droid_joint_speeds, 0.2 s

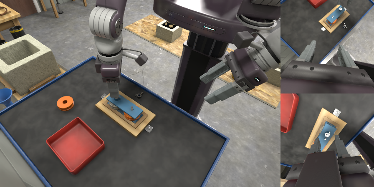R joints -16 44 21 73 0 42 66, 517 -57 107, -1 0 -100, -77 -64 0, 45. L joints 24 0 48 106 69 40 41, 409 196 194, 36 -50 -79, -82 -58 -1, 65. Torso joints 896. Base. Camera 773 251 532, -51 -41 -75, -64 77 2

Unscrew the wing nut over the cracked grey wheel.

[0.00, 0.03, 0.01, -0.02, 0.00, -0.02, 0.27, 0.52, 0.00, 0.00, 0.00, 0.00, 0.00, 0.00, 0.00, 0.31, 0.000, 0.000, 0.000, 0.00]
